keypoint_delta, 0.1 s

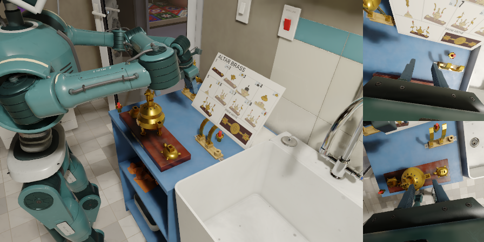R -93 508 896, 23 96 14, 54 -1 -84, 46. L 56 581 1042, 26 95 16, 53 0 -85, 42. Base. Camera 786, 1 59 81, 100 -2 0

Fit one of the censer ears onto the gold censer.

R524506452501500501501500500 L523521454497501497497502497 B500500500
